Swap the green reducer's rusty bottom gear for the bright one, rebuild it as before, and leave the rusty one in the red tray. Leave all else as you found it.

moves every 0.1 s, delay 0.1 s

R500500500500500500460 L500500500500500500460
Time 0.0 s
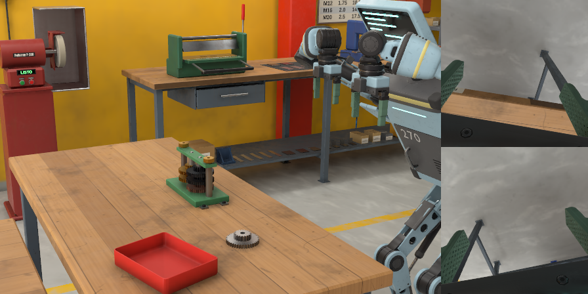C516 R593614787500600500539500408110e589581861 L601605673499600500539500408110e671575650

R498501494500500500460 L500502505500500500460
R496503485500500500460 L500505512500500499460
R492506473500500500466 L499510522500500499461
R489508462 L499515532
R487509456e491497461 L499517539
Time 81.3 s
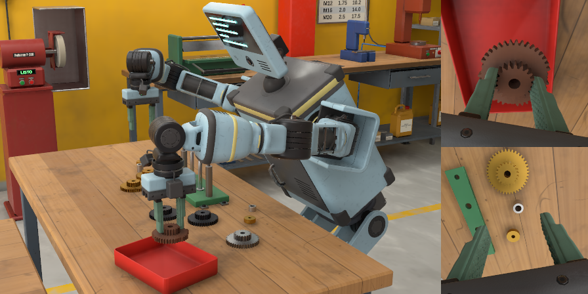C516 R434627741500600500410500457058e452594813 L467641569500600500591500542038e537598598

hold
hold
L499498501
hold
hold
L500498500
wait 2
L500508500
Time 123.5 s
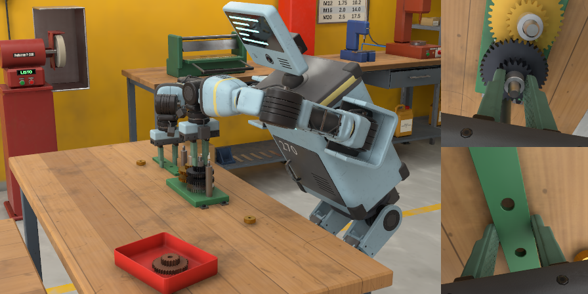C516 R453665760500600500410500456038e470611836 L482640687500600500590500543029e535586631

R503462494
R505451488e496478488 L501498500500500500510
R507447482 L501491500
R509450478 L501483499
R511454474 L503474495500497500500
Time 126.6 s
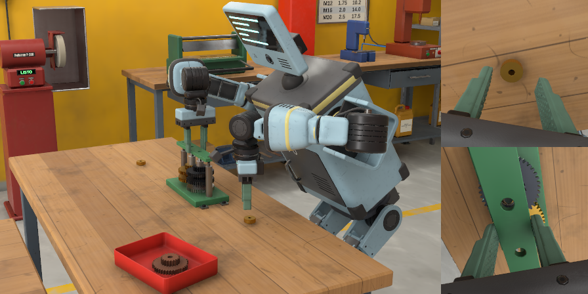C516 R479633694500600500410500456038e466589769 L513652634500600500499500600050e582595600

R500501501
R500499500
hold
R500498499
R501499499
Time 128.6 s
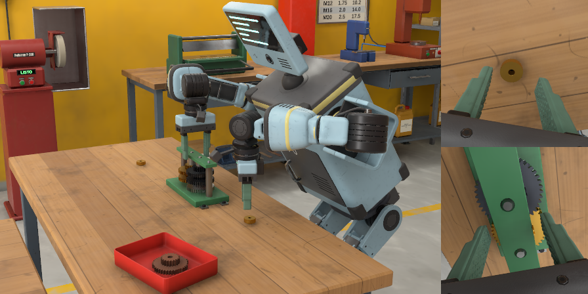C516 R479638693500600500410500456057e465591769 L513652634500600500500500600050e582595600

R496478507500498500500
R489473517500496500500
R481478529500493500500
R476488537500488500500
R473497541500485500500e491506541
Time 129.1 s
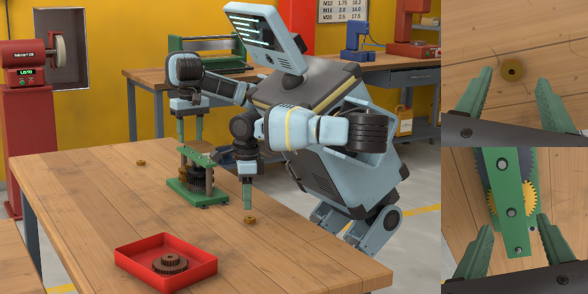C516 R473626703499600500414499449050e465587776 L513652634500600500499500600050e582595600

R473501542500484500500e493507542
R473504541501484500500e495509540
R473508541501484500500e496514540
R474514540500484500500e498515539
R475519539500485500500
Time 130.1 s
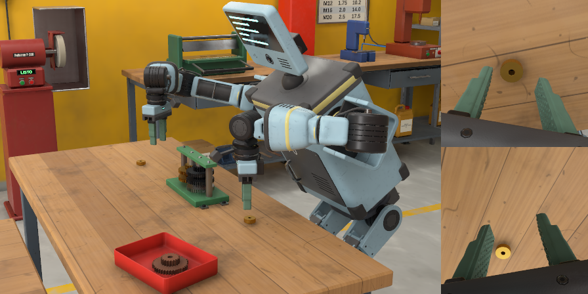C516 R445641747500600499458500409050e463602818 L513652634500600500499500600050e582595600

R476523536500484501500e509511528
R479520532500484501500e509507522
R483516527500484500500
R487513520500484500500
R491508513501485501500
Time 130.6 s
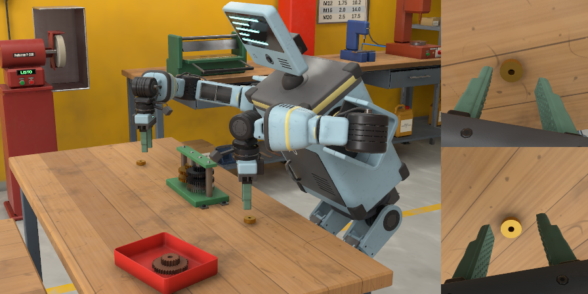C516 R434652764500600499488499401050e468608832 L513652634500600500499500600050e582595600

R495504507501488500500
R499502503500494500500
R500500500
hold
hold
R500500500
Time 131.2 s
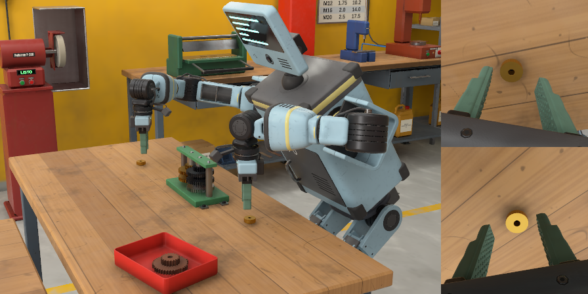C516 R433653767500600500502500400050e469610834 L513652634500600500499500600050e582595600

R499501500500499500500 L500501500500499500500
R496506500500494500500 L503506500500494500500
R492511500500489500500 L506512499500489500500
R491517499500487500500 L506518499500487500500
R493520499500487500500 L505521500500487500500
R496519500500487500500 L503519500500486500500
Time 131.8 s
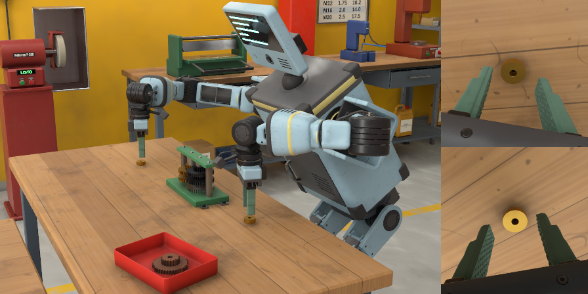C516 R430658767500600500516500401050e468612833 L515657634500600500486500599050e584597599

R498515500500487500500 L501515500500487500500
R500511500500492500500 L500510500500492500500e499500500
R500506500 L500506500
hold
R500501500 L500501500
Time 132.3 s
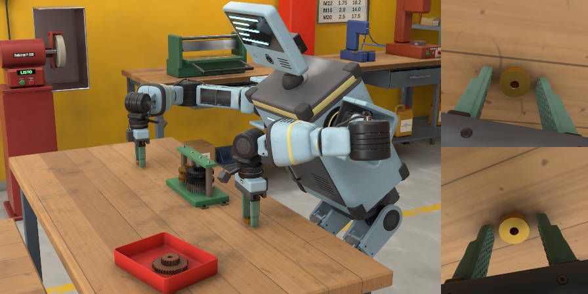C516 R429665767500600500532500405050e468614833 L516664634500600500468500595050e584599599

R500500500500500500460 L500500500500501500460
R500500500500500500460 L500500500500500500460
R500500500500500500460 L500500500500500500460
R500500500500500500467 L500500500500500500468
R501498500500499500500 L500499500500499500500
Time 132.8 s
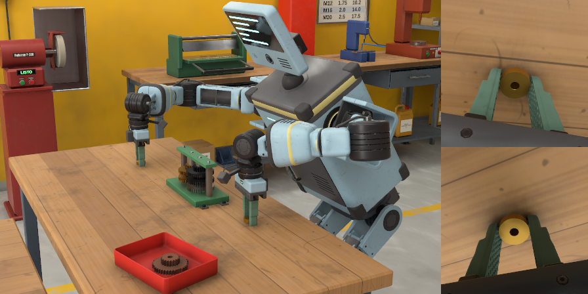C516 R429666767500600500532500405031e468614833 L516665634500600500469500595031e584599599

R501490500500496500500 L500495500499492500500
R502479498500493501500 L500489500499485500500
R508469490500491500500e498486495 L499483502500482500500
R515463481500491500500 L498478503500481500500
R521465472500491500500 L494474507500481500500
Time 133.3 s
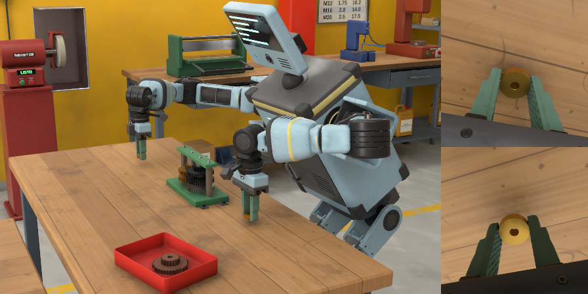C516 R430657765500600500541500409031e468611832 L515660634500600500451500587031e584597599

R526470467500491500500 L491473512500482499500
R528472465500491500500 L488473516500482499500
R528472465500491500500 L486476519500482500500e482482510
R528472464500490499500e493482470 L485477521500482500500e481482511
R528472464500490499500e496474469 L485478521500481500500e479487511
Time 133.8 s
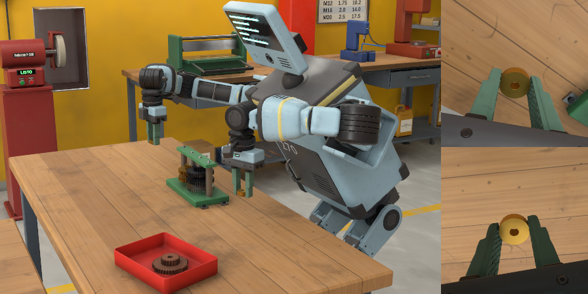C516 R444640747500600500556500417031e463604820 L510646641501600500424500565031e577589603

R528474463500491500500e499472469 L485478521500481500500e478492510
R530479462500491500500e499478465 L485479521500481500500
R531487462500491500500e499486464 L485479521500482501500
R530495462500491500500e500490465 L484478521500482501500
R526501466499491500500e500496468 L484480522500481500500
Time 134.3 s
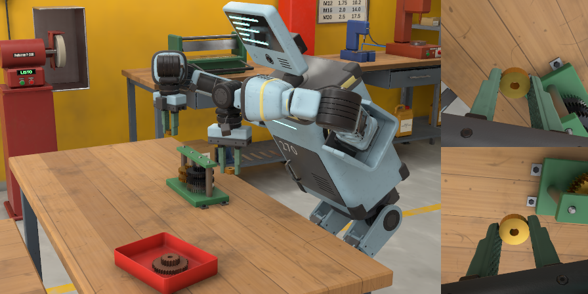C516 R460628727500600500570500429031e462592801 L502634653500600500406500534031e566582610

R520505473499491500500e500501474 L483483523500481500500e478491516
R512509484500491500500e499504485 L482489524500482500500e476498515
R506509493500492500500 L482495524500482500500e477497516
R502506499500495500500 L484499522500481500500
R500502500 L487502519500481500500
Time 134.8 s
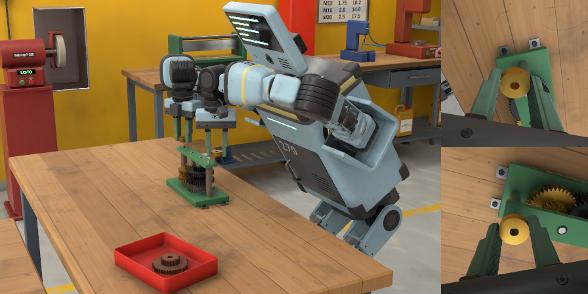C516 R469631714500600500581500442031e461592789 L493627666500600500400500499031e554577619

L490505514500482500500
L493507509500482500500
L497507504500481500500
L499505502500483501500
L500503500500490500500
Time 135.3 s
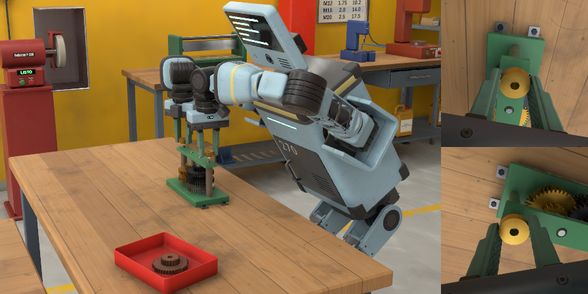C516 R469632714500600500582500443031e461592789 L488629673500600501407501464031e548576624

L500501500
hold
hold
R500502500 L500503500
R500505500 L500506500
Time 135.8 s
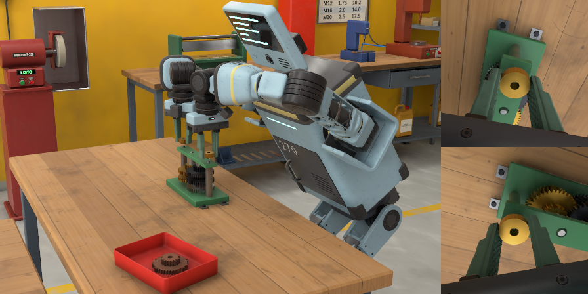C516 R469632714500600500582500443031e461592789 L488630673500600501410501456031e548575625

R499506500 L500506500
R500505500 L500504500
R500503500 L500503500
R500502500500503500500 L500502500499503500500
R500502500500522500500 L500501500500522500500
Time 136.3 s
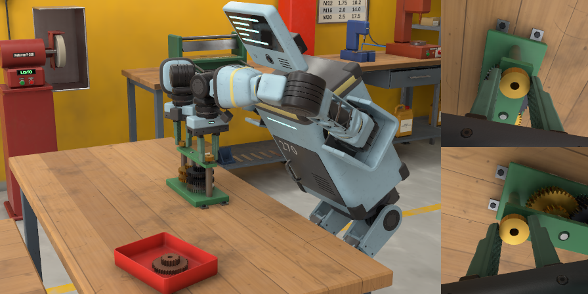C516 R469634714500600500582500443031e461593789 L488633673500600501410501456031e548576624

R500502500500542500500 L500501500500542500500
R500502500500551500500e502493502 L500501499500551500500
R500502500499553500500 L500501499501552500500e497510497
R500502500499554500500e503490503 L499501500501553500500
R500502500500553499500 L499501500501553500500
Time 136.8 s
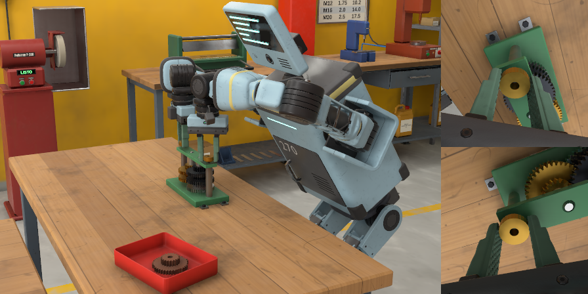C516 R469634714500600500524500403031e462591790 L488633673500600500403500526031e546581623

R500502499499553499500 L499501499501553500500
R500502499499553500500e503491503 L499501500501553500500
R500501499500553500500 L499501500501553500500
R500501499500553500500 L498501500501553500500
R500501498499553500500e505489501 L498501500501552500500e497508498
